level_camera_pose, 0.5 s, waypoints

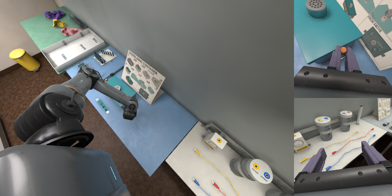R 275 647 -270, 94 35 4, 12 -21 -97, 94. L -141 824 381, -12 65 75, 99 0 15, 16. Base. Head 57 64. Camera 927, 0 90 45, 100 0 0
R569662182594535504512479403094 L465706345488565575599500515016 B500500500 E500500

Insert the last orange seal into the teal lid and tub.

L465707346488565575599500515031
